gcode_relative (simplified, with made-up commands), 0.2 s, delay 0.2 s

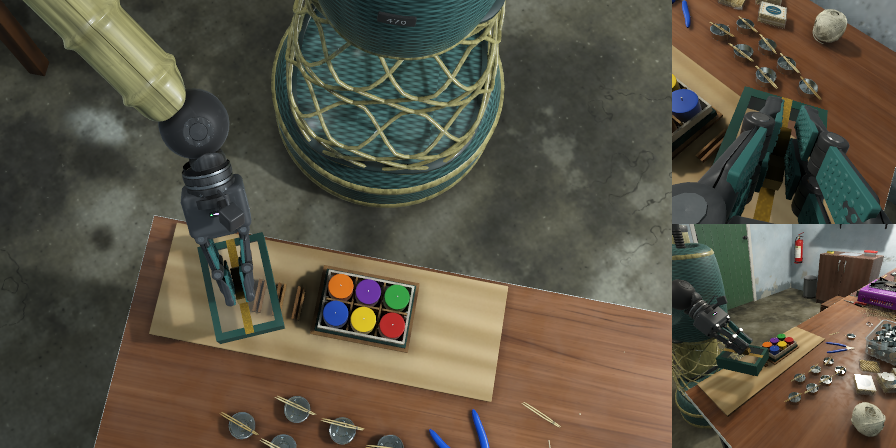R 659 -157 141, 73 31 -61, 39 -92 0, 14. Camera 823 3 1236, -24 -4 -97, -16 99 0

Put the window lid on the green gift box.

G91 G1 X-1.6 Y21.6 Z-0.1 A-0.1 B0.0 C7.6 S11.5
